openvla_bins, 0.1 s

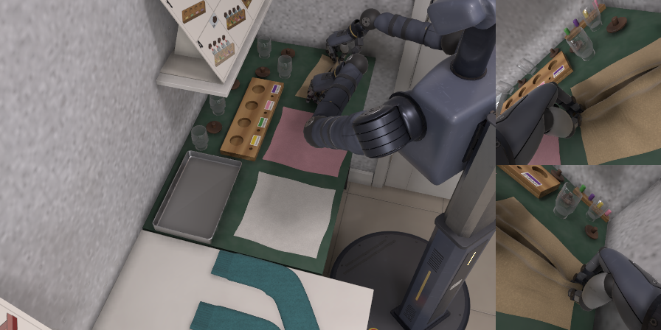R 327 -398 2010, 3 61 79, -95 -22 21, 1, tips 15 29 124, 20 44 123, 4 46 124, -13 47 122, -28 49 110. L 261 -242 1893, 3 60 80, 94 25 -23, 0, tips 11 -49 120, 22 -54 126, 3 -58 125, -12 -49 122, -27 -86 110. Base. Camera 1372, -5 -61 -79

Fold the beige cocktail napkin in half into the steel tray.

128 127 127 128 128 128 0 128 128 128 128 128 128 128 128 128 128 128 128 128 128 128 128 128 128 128 128 128 0 128 128 128 128 128 128 128 128 128 128 128 128 128 128 128 128 128 128
